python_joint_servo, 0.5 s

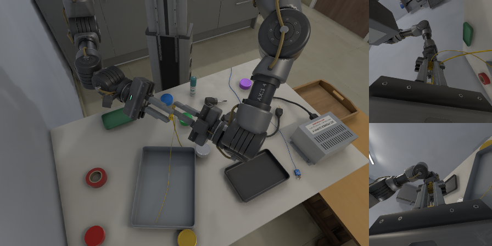R joints 11 0 -29 87 -39 -6 -120, 485 128 217, 39 92 -7, 55 -29 -78, 15. L joints 57 22 -105 42 -69 93 32, 436 145 189, -39 -92 8, 55 -30 -78, 15. Torso joints 915. Base. Camera 834 236 681, -58 -10 -81, -17 98 0
right.servo_j([0.189, 0.001, -0.504, 1.520, -0.677, -0.101, -2.093])
right.gripper.move(0.015)
left.servo_j([0.999, 0.386, -1.833, 0.741, -1.211, 1.619, 0.553])
left.gripper.move(0.015)
torso.move(0.915)
base.move(0.000, 0.000, 0.000)

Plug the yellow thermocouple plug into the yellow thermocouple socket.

right.servo_j([0.048, -0.016, -0.419, 1.580, -0.672, -0.133, -1.862])
right.gripper.move(0.000)
left.servo_j([1.004, 0.300, -1.969, 0.695, -1.150, 1.719, 0.878])
left.gripper.move(0.000)
base.move(0.000, 0.000, 0.001)
